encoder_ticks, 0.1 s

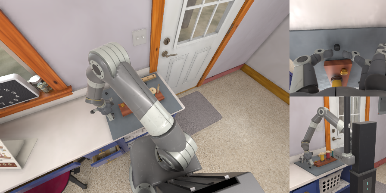R joints -32 47 10 107 -43 39 52, 477 290 820, 8 -16 -98, 99 11 6, 25, tips 0 -25 158, 30 122 160, 0 23 160, -30 125 157. Torso joints 803. Base. Head -15 56. Camera 9 138 1661, 55 -14 -82, -25 -97 0
1684,2583,2163,3266,1558,2489,2640,25,0,-25,158,30,122,160,0,23,160,-30,125,157,803,0,0,2048,1880,2680

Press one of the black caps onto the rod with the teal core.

1679,2601,2154,3262,1555,2470,2654,25,0,-25,158,30,126,155,0,23,160,-30,125,157,803,0,0,2048,1881,2680
